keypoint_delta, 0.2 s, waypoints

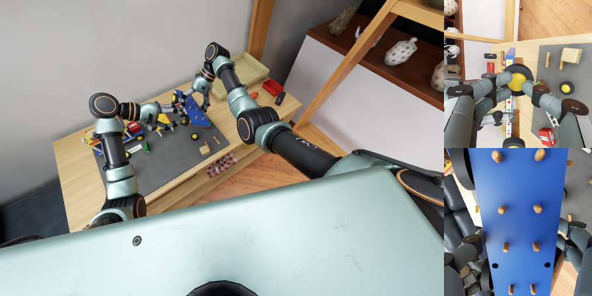R -137 512 466, -52 78 -35, 73 61 29, 81, tips 0 -46 145, 12 52 146, -12 52 146. L -167 470 369, 75 60 28, -50 79 -36, 12, tips 0 14 144, 12 -15 145, -12 -16 145. Base. Camera 1511, 0 89 46, 100 0 0

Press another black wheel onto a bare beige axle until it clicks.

R499498499511509506490492496t500542489i500464494m500462495 L502503502497506497505494503t500506502i500497501m500498501 B500500500
